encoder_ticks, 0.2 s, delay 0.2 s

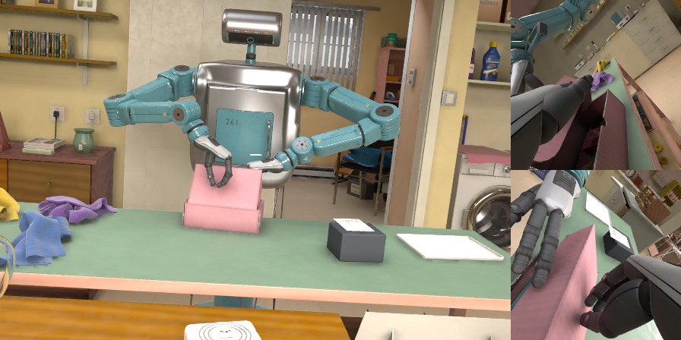R joints 74 33 -74 101 80 -60 -14, 473 -39 133, 1 0 -100, 24 97 0, 8, tips 15 36 124, 21 58 125, 4 59 125. L joints 81 51 -111 128 18 -17 46, 356 42 83, 12 -34 -93, -31 88 -36, 30, tips 55 -104 74, 26 -143 97, 5 -154 101. Torso joints 306. Base. Camera 1995 152 460, -98 -5 -18, -7 99 8
2890,2425,1209,3193,2957,1367,1884,8,15,36,124,21,58,125,4,59,125,2965,2630,780,3499,2257,1852,2576,30,55,-104,74,26,-143,97,5,-154,101,306,0,0,2048

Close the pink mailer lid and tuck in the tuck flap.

2880,2430,1203,3207,2948,1371,1893,9,15,35,124,22,59,126,4,59,126,2975,2617,749,3478,2268,1876,2556,30,56,-104,74,26,-143,97,3,-154,101,306,0,0,2048
